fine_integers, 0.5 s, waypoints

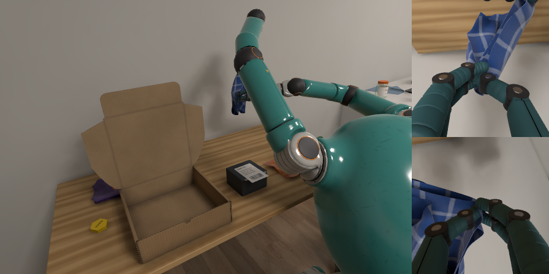R 534 197 1104, 49 85 -16, -70 50 51, 0, tips 0 -6 145, 12 1 147, -12 4 147. L 618 137 1194, 37 8 -93, -5 100 6, 0, tips 0 -5 142, 12 3 144, -12 -6 146. Base. Camera -398 628 1362, 89 -25 -39, -30 -95 -9
53416,19725,110359,-4668,18272,11442,0,0,-616,14534,1152,145,14684,-1152,444,14676,61800,13742,119407,-491,27637,997,0,0,-477,14157,1152,279,14428,-1151,-574,14612,0,0,0

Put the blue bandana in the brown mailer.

53607,19665,110559,-4732,18308,11483,0,0,2163,12762,1151,-1949,13443,-1151,-1818,13417,61854,13535,119489,-335,27653,950,0,0,-2480,12689,1152,2019,13385,-1152,1333,13526,0,0,0
